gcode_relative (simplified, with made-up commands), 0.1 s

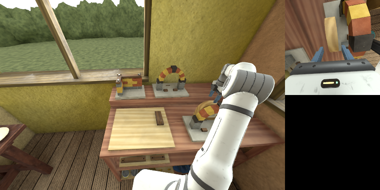R 636 -284 261, 0 1 -100, -100 -10 0, 60. Base. Head 8 39. Camera 9 161 753, 77 10 -63, 13 -99 0

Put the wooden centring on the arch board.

G91 G1 X-0.4 Y-2.0 Z-4.2 A-0.3 B-0.1 C0.9 S60.2
